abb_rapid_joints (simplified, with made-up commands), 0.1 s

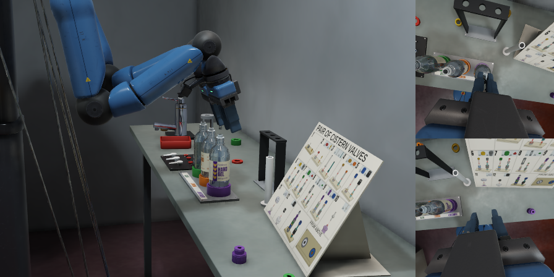R joints 7 2 123 4 -106 -9, 485 -250 1091, 34 2 -94, 7 -100 0, 32. L joints -35 16 99 -11 -98 31, 520 -36 1062, 35 0 -94, 0 -100 0, 9. Torso joints 845. Base. Camera 49 -1604 1383, 26 94 -23, 97 -26 2
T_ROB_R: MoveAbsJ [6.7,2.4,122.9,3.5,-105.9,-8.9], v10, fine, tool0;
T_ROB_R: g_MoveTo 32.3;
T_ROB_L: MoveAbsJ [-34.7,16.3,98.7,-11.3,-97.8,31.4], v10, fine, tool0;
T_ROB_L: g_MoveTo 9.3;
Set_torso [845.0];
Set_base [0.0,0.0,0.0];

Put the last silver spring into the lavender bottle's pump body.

T_ROB_L: MoveAbsJ [-34.8,16.2,96.8,-11.4,-96.6,31.7], v80, fine, tool0;
T_ROB_L: g_MoveTo 0.3;
